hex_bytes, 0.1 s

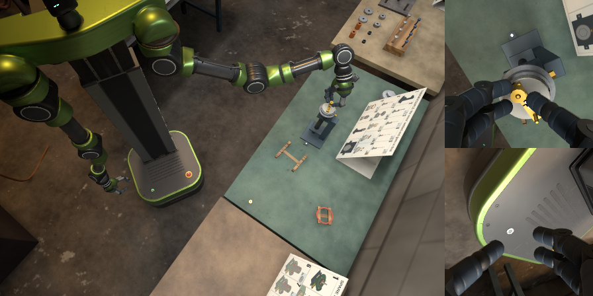R -644 1638 464, 47 84 26, 22 -40 89, 29, tips 0 -24 145, 12 23 147, -12 23 146. L 473 1018 668, 0 100 0, 43 0 -90, 13, tips 0 16 145, 12 -15 146, -12 -13 146. Base. Camera 2042, -2 92 40, 100 2 0

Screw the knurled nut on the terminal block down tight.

800800800800800800C558008008008008008008008008008088037FE80A80F5EDE10800800800800800800800800800800800800
